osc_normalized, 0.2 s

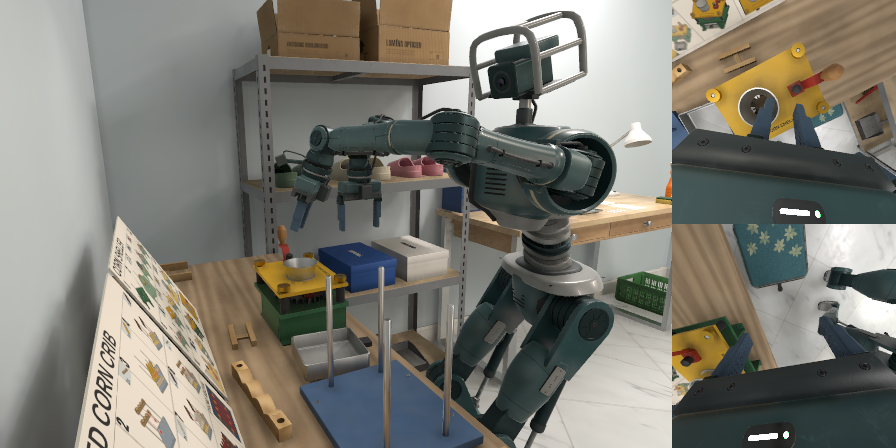R 432 -106 191, 0 0 -100, -97 -26 0, 94. L 610 32 232, 33 -14 -93, -40 -92 -1, 28. Base. Camera 670 1033 455, -15 -96 -22, -99 15 -2

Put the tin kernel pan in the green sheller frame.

[0.000, 0.000, 0.000, 0.000, 0.000, 0.000, -0.72, -0.152, 0.266, 0.005, 0.000, -0.026, 0.132, 0.33, 0.000, 0.000, 0.000]
